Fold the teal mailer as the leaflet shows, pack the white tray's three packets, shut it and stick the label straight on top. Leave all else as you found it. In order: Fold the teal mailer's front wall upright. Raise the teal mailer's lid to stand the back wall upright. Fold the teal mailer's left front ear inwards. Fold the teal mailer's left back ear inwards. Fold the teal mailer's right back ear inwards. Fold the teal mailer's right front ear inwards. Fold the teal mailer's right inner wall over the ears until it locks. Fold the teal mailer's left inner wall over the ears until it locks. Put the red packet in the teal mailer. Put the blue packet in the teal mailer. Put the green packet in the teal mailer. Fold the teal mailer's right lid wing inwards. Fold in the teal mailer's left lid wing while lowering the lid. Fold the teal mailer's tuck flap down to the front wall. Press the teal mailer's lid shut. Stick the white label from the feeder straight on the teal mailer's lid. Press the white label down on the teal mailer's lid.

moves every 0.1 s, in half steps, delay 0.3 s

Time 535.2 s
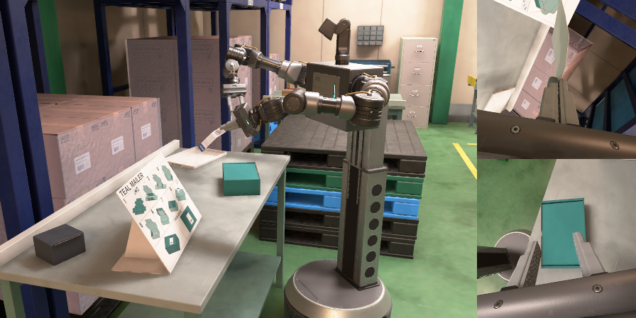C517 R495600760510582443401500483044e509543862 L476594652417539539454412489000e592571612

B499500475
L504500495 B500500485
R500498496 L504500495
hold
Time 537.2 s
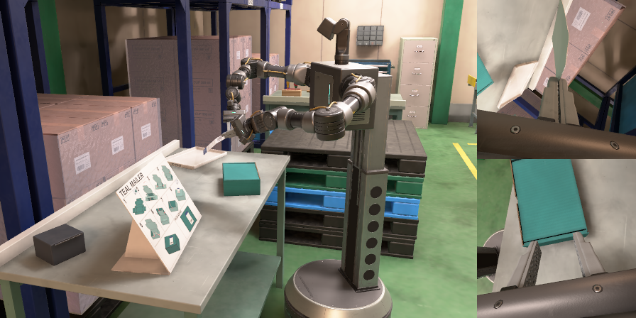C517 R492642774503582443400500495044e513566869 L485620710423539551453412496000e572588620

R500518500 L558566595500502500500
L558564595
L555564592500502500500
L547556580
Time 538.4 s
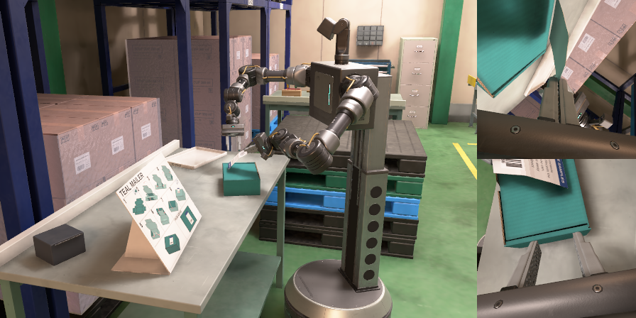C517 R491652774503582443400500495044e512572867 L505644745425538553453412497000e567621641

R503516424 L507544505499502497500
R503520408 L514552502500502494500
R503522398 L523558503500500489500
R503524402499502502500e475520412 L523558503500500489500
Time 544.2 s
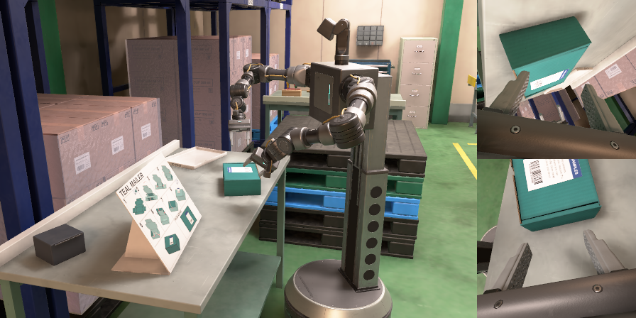C517 R499648784503582443400500495070e519570879 L511651697454561565418442496070e588589612

hold
hold
hold
hold
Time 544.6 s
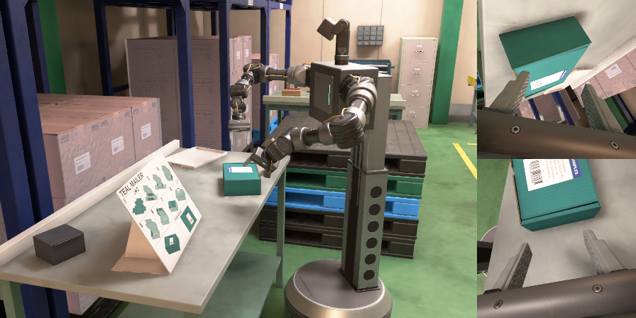C517 R499649784503582443400500495070e519570879 L511651697454561565418442496070e588589612

done
